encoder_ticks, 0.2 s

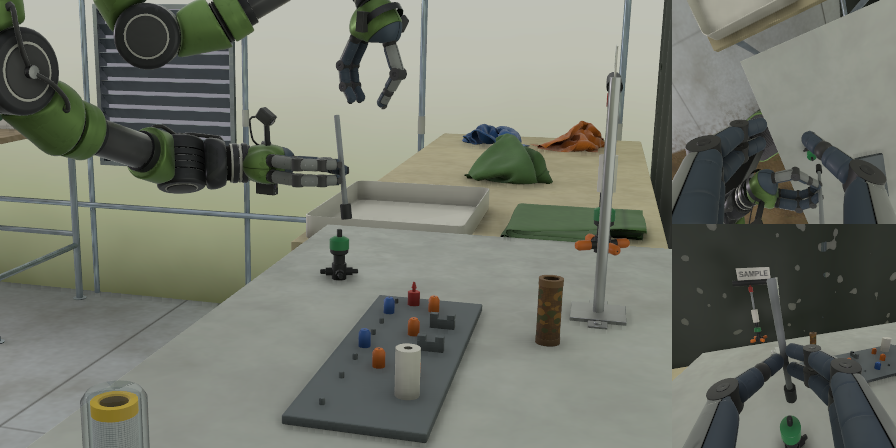R joints -54 7 63 -108 -50 -153, 537 39 161, 85 -53 0, -53 -85 0, 2, tips 0 -9 145, 12 10 146, -12 10 146. L joints 3 21 99 25 -95 140, 603 210 254, -7 7 -99, 71 -70 -10, 38, tips 0 28 145, 12 -27 147, -12 -27 147. Torso joints 820. Base. Camera 454 -1258 380, 6 97 -22, 100 -6 1
1430,2127,2766,820,1483,302,2,0,-9,145,12,10,146,-12,10,146,2078,2290,3171,2327,969,3642,38,0,28,145,12,-27,147,-12,-27,147,820,0,0,2048

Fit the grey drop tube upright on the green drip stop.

1427,2134,2746,807,1475,342,0,0,-5,144,12,6,144,-12,7,145,2078,2290,3171,2327,969,3642,38,0,28,146,12,-27,147,-12,-27,147,820,0,0,2048
